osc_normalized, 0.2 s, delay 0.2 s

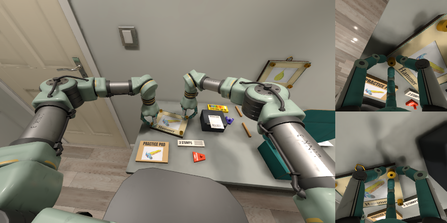R 605 -15 38, 0 0 -100, -82 -57 0, 27, tips 0 -22 146, 18 11 147, -18 10 146. L 515 178 40, 0 0 -100, 94 -34 0, 26, tips 0 21 146, 19 -10 146, -18 -11 147. Base. Camera 109 16 519, 73 13 -67, 17 -98 0

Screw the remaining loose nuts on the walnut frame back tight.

[-0.002, 0.002, 0.004, 0.000, 0.002, 0.652, 0.63, 0.000, 0.000, 0.000, 0.000, 0.000, 0.000, 0.000, 0.000, 0.000, -0.001, -0.002, 0.004, -0.001, -0.001, 0.652, 0.63, 0.000, 0.000, 0.000, 0.000, 0.000, 0.000, 0.000, 0.000, 0.000, 0.000, 0.000, 0.000]
